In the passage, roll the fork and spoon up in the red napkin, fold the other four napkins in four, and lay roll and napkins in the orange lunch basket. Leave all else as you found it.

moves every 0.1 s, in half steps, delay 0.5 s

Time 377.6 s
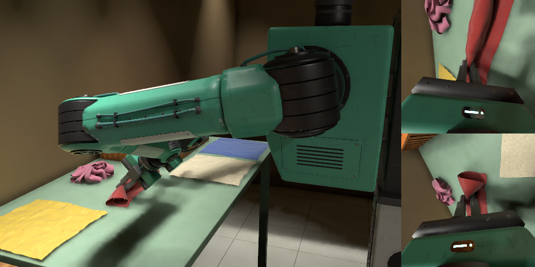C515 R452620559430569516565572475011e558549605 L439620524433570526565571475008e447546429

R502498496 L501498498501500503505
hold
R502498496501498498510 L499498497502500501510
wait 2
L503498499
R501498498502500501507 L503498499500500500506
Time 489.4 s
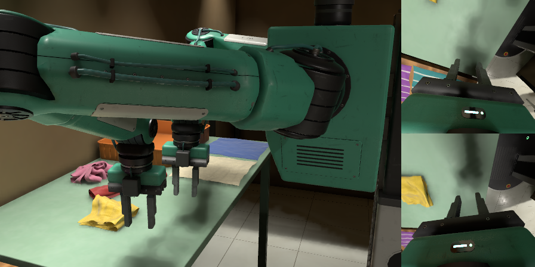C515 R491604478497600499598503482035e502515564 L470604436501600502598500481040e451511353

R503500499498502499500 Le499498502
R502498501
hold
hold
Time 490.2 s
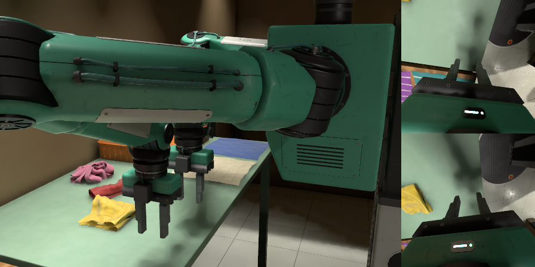C515 R494605473500600500593500462040e499517559 L477605431500600500593500463040e452513350

hold
hold
R504498502
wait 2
B500496500
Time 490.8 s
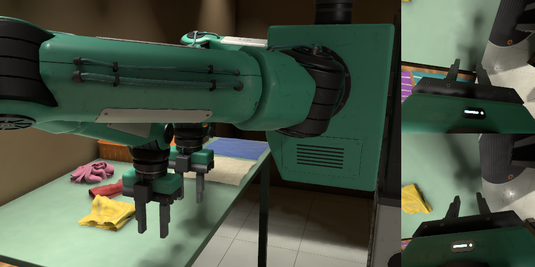C515 R494605473500600500593500463040e499517560 L477605431500600500593500463040e452513350

B500489500
B500480501
B499472501
B499465501
B499458501
B500452501
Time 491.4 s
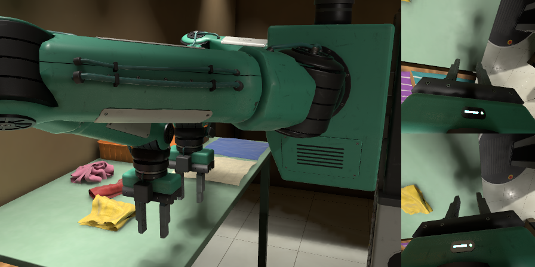C515 R494605474500600500593500463040e499517560 L477605431500600500593500463040e452513350

B500447501
B499442501
B499437501
B499433501
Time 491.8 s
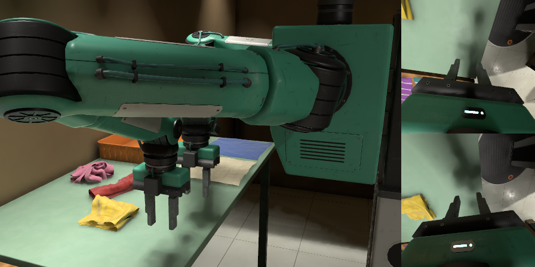C515 R499605484500600500593500463040e504517571 L481605441500600500593500463040e457513361

B499430502
B499429502
B499428501
B499429501
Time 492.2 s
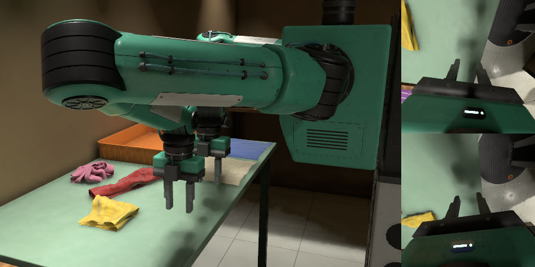C515 R506605502500600500593500463040e512517591 L489605459500600500593500463040e466513381

B499429502
B499431502
B499435501
B499439501
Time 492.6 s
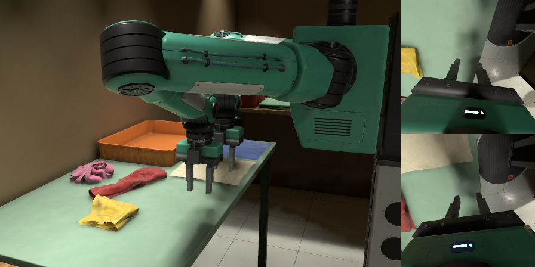C515 R518605532500600500593500464040e523517618 L502605489500600500593500464040e478513408

B499443501
B499449501
B499455501
B500461501
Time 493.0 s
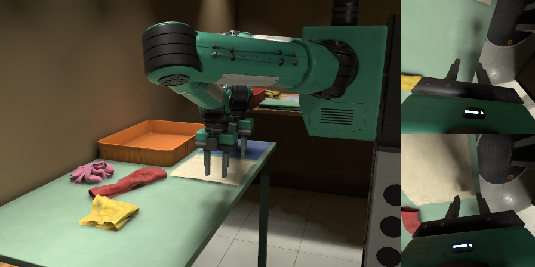C515 R528605556500600500593500464040e534517646 L512605513500600500593500464040e490513435

B500468501
B500475500
B499483500
B500492500
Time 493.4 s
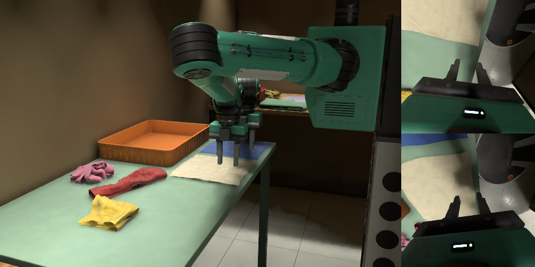C515 R538605580500600500593500464040e543517669 L522605537500600500593500464040e499513458

hold
hold
hold
hold
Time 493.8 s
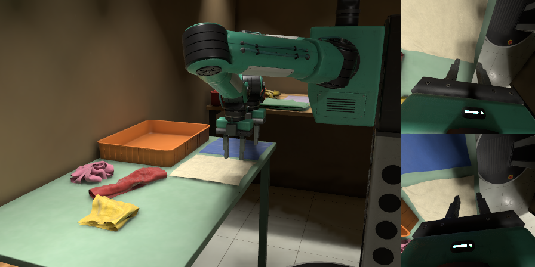C515 R544605596500600500593500465040e548517682 L528605553500600500594500465040e505513471

hold
R504514500 L505514498
R505532494501500503496 L508532493501500503496e499534493
R507544490 L508546488e500544491
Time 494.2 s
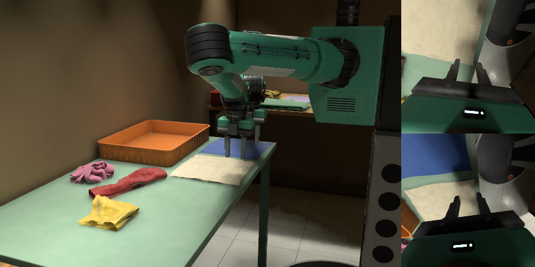C515 R545605598500600500593500464040e548517684 L529605554500600500594500465040e506513473

R507548490501502503497 L511550487501502503496e502550487
R508550493500502504500 L510550489501502503500e504556487
R508546493500500504496 L510546489501500503496
R505538494501500503500 L509540491501500503500
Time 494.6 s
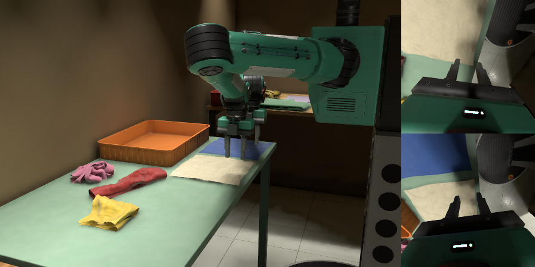C515 R545606598500600500593500464040e548518684 L529606554500600500593500465040e506514473

R504530496 L510532494
R504516497 L505516498
hold
hold
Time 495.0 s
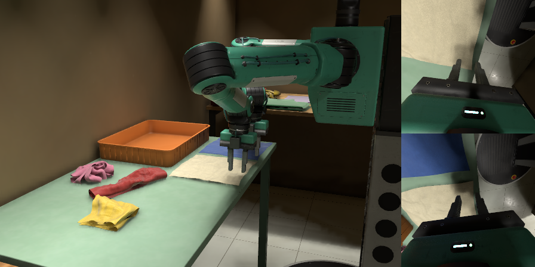C515 R546615596499600501593501464034e546525680 L530615552498600501593502464033e506525471

R504498502499500502497
L503498499
R502500501
hold
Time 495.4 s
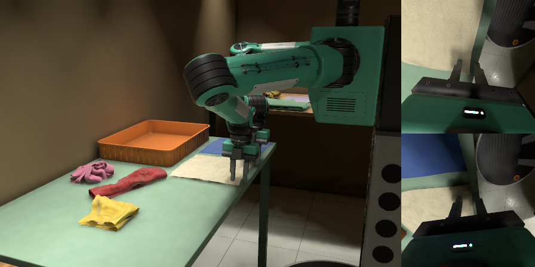C515 R547623594497600501593503464030e545530677 L531624550497600501593503464029e507530470

hold
hold
R502500501 L502502501
R502502501
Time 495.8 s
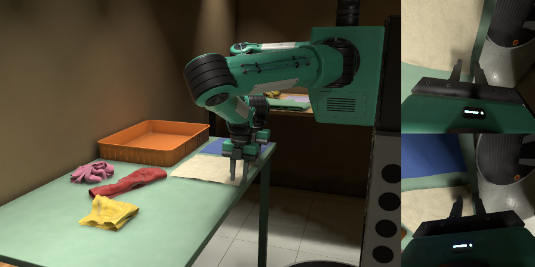C515 R547623594496600501593504464027e545530678 L531624550497600501593503464029e507530470

R502504501 L502504501
R502504501 L504504502
R502504501 L504504502
R504504502 L502502501
R504504502 L502504501
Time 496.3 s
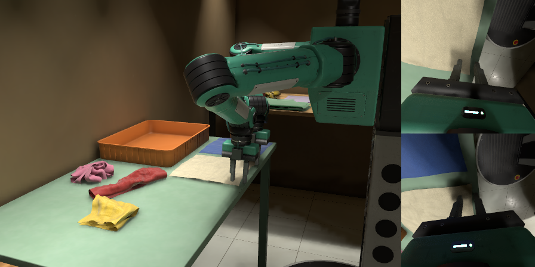C515 R547624594496600501593504464027e545530678 L531624550497600501593503464029e507530470

R502504501500500500496 L499504502499500502496
R499504502 L496504503
R494504504500500500496 L493502505501500503496
R491504505 L490502506
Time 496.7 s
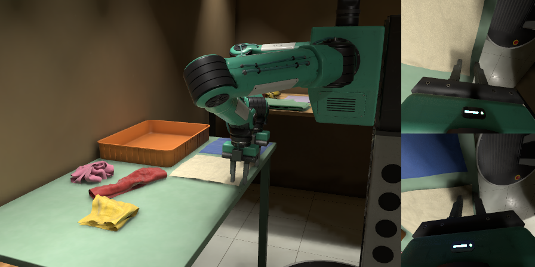C515 R547625594496600501593504464027e545531677 L532625550497600501593503464029e506530470

R493504505500500500496 L491502505502500501496
R494502504 L488502505
R496502504502500501496 L491502505499500502496
R496502504 L494502504
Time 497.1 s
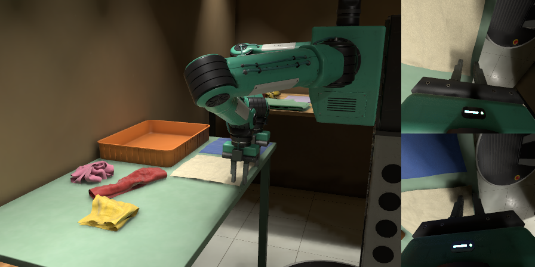C515 R547625594497600501593503464020e545531677 L532625550497600501593503464023e506530471

R496504504500500500497 L495502502499500502496
hold
R500502504500500500497 L499502502500498500497
hold
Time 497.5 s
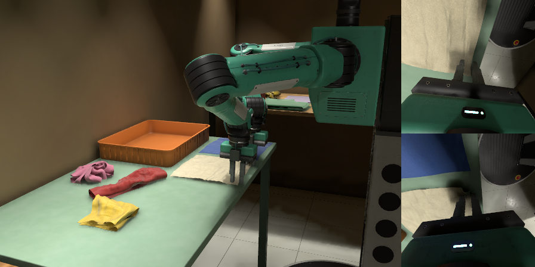C515 R545625595497600501593503464015e545531678 L530625551497600501593503463019e506530470

R501504503 L500504500500500500497
hold
L501502498
hold
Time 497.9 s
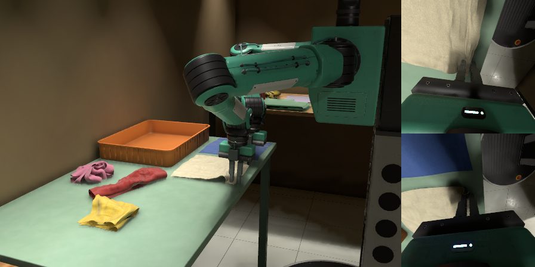C515 R544625595497600501593503464002e545531678 L529625551497600501593504463010e506530471

L501504498
hold
hold
hold
hold
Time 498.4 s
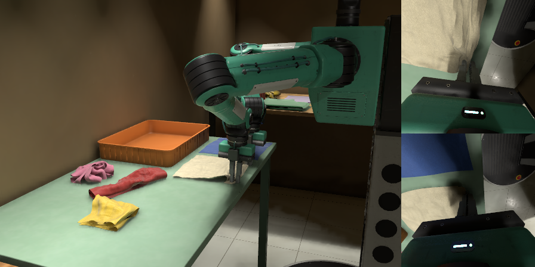C515 R544625595497600501593503464002e545531678 L529625552497600502593504464008e506530471

hold
L501500498
L501498498499500502505
L501494498499500502503
L502490501498500499503
L501490503
L499492502498500499507
L497494501499500497500
L497494501499500497505
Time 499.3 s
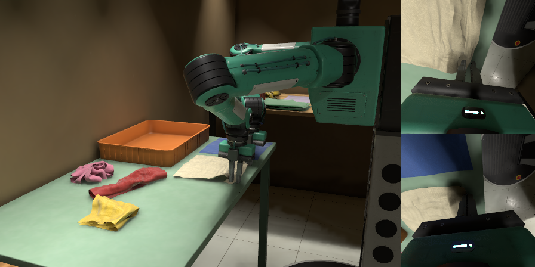C515 R544625595497600501593503464002e545531678 L528625551496600502593504464013e506530471

L497494501499500497500
L497496501497500496500
hold
hold
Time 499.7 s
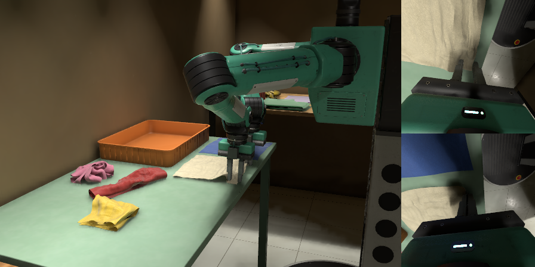C515 R544625595497600501593503464002e545531678 L528623551497600501593503464023e506529471

hold
L496504509502500501496
L490508515
L492506512
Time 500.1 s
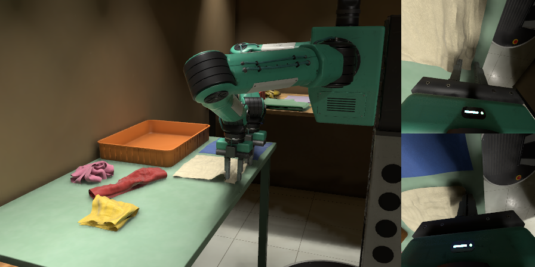C515 R544625595497600501593503464002e545531678 L527622551500600500593500464028e506528471

hold
hold
hold
hold
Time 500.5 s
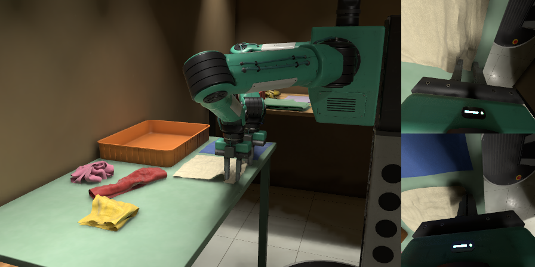C515 R544625595497600501593503464002e545531678 L526623552500600500593500464024e506528471

hold
L502500501
L502502501
L502504501
L502504501
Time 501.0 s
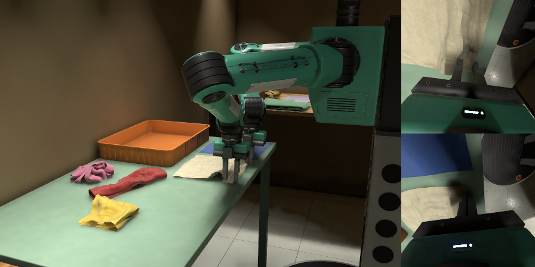C515 R544625595497600501593503464002e545531678 L525624553500600500593500464024e505529473

L502504501
L502504501
hold
hold
L502504501500498500496
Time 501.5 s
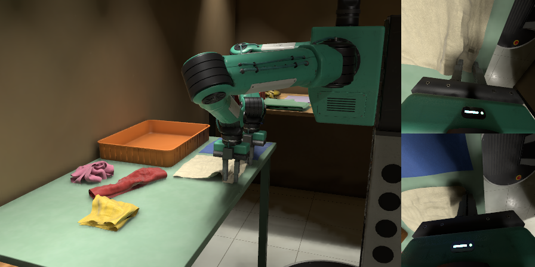C515 R544625595497600501593503464002e545531678 L525624553500600500593500464024e505529473

hold
L502504501500500500496
hold
hold
L502502501
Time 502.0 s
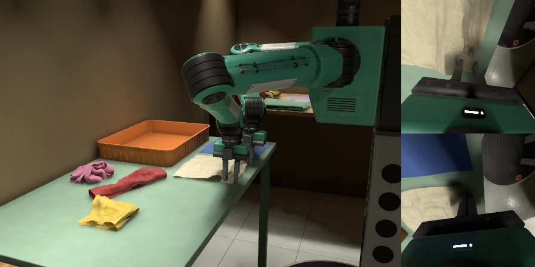C515 R544625595497600501593503464002e545531678 L525625553500600500593500464024e505529473

L502502501499500502496
hold
L500504500500500500497
hold
hold
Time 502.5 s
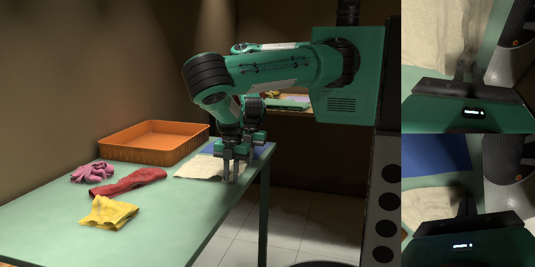C515 R544625595497600501593503464002e545531678 L526625553500600500593500464017e505529473

hold
L502502501500500500497
hold
L502504501499498502497
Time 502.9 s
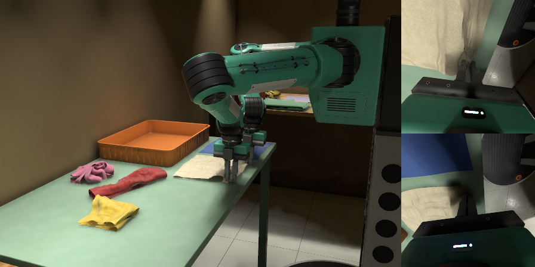C515 R544625595497600501593503464002e545531678 L525625553500600500593500464011e505529473

hold
L503504499500500500506
hold
hold
hold
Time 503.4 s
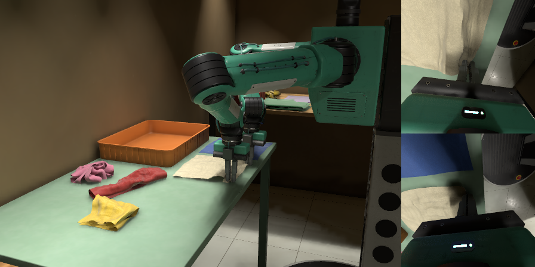C515 R544625595497600501593503464002e545531678 L525625553500600501593500464007e505529472

L502502501498500499497
hold
L500504500
hold
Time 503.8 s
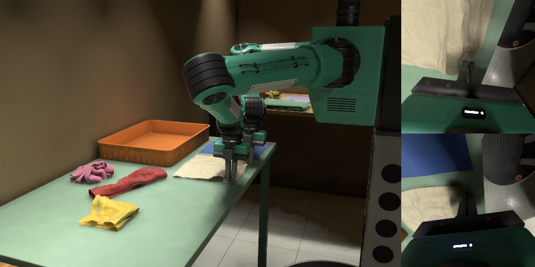C515 R544625595497600501593503464002e545531678 L525625553500600501593501464006e505529472

hold
hold
hold
hold
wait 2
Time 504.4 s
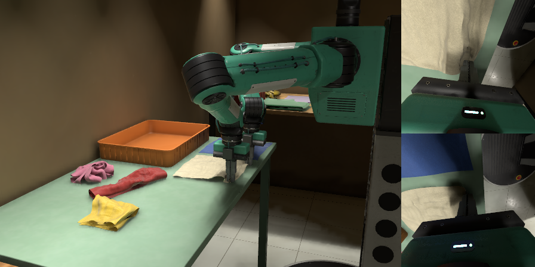C515 R544625595497600501593503464002e545531678 L525625553500600500593500464002e505529473

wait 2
R496486504499502497500 L499488497499500502500
R489470508498502495500 L493472496
R482460509 L489462499
R479460510499500497500 L488460501
R477460511 L483460503
R474460512 L476462504
R471462514 L471460506
R468464515 L470462507
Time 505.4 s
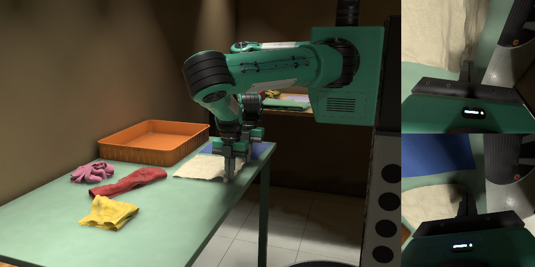C515 R542621596499600500593501463002e546529680 L524621553500600500593500464002e506528471

R470466516 L470464507
R472468515 L470468507e498476508
R478474514 L475474505e497480510
R483480512 L482478505
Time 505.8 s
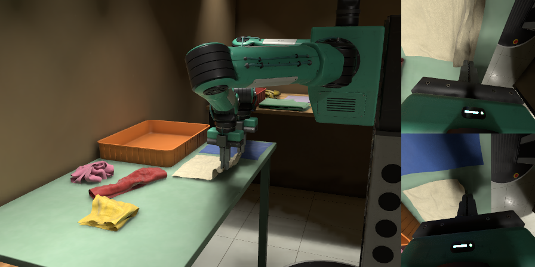C515 R536612598500600500593500463002e547523683 L519613554500600500593500464002e507523469

R494488508 L491488500
L498496499
R503500504
hold
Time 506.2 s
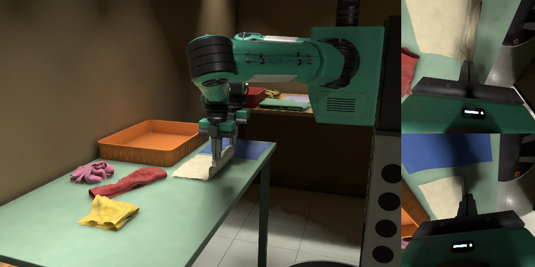C515 R529605601500600499593500463002e549519685 L513606556500600501593500464002e508519469

hold
hold
R488496510 L487494503497500501500
R474490516 L474490512
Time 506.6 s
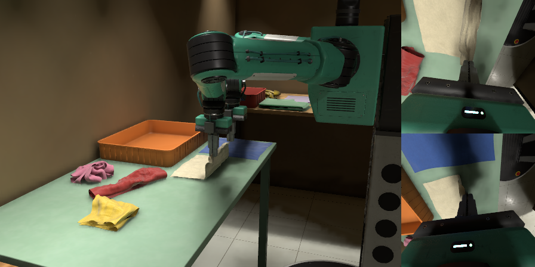C515 R527603601500600499593500463002e549517686 L511604556500600501593500464002e508517469

R463488522502500501500 L465486516
R458490522e502492501 L463488517497500501500
R459494520 L462494515
R462500519501500498500 L462502515498500499500
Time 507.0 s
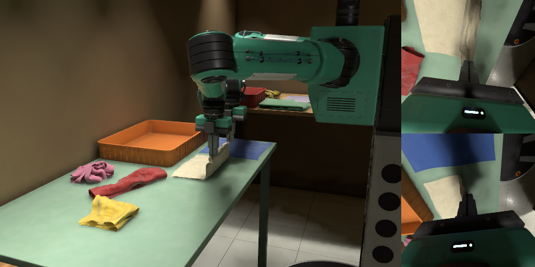C515 R527603601500600500593500463002e549517686 L511604556500600501593500464002e508517469

R462510519 L462510515496500498500
R463520520500500496500 L464518514497500496500e484502528
R464526518500500496500 L465524512497500496500
R467528517500500496500 L465528512497500496500
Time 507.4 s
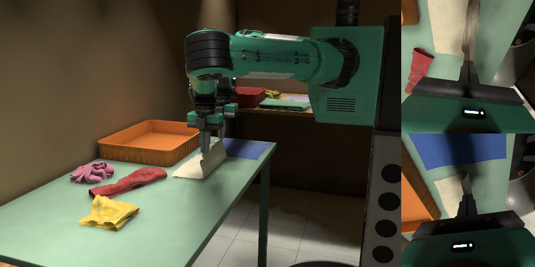C515 R518601605500600500593500463002e550516687 L503601560500600500593500464002e506516472

R470532516500500496500 L470532512497500496500
R472534515500500496500 L471532510497500496500
R472538515499500497500 L473536509497500496500
R472540515499500497500 L473540509496500498500
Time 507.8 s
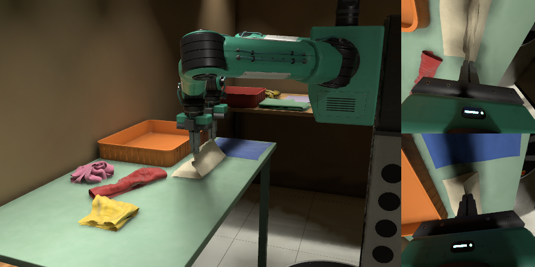C515 R510604609503600499593497464002e550518687 L495604563503600499593497464002e503516477

R478538514499500497500 L479540507496500498500
R484532510 L484532505
R492518507501500498500 L493518501498500499500
hold
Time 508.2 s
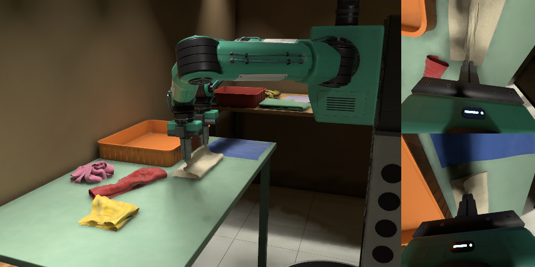C515 R503611611506600498593494464002e548524685 L488611566506600497593493464002e500519482

R503500504502500501500 L501500498
hold
R504498504 L504498497
R515486501502500501500 L513486495499500502500e502488496
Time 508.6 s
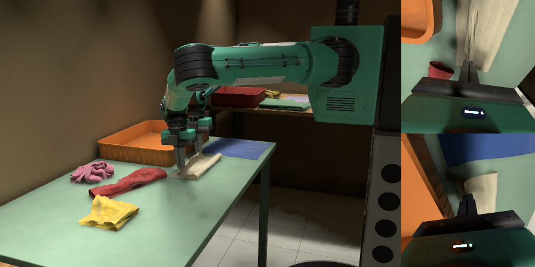C515 R498618613508600497593491464002e548530683 L483618568508600496593491464002e498524487

R527472495 L526470493501500503500
R536462491503500504500 L535460493
R539456488 L538456490500500504500
R540458486503500504500 L539458488
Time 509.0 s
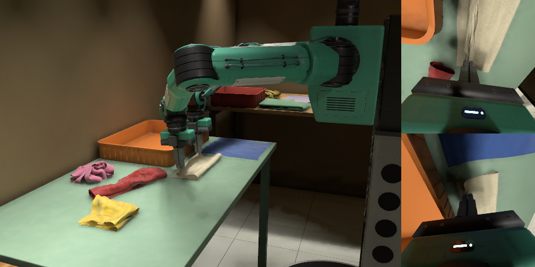C515 R497618613508600497593491464002e547530683 L483618568508600496593491464002e498524488

R542462487503500504500 L542462487500502504500
R545468486503500504500 L542468487502500505500
R546472485503500504500 L543472485e512482479
R548476484502500505500e501476498 L544474484500500504500
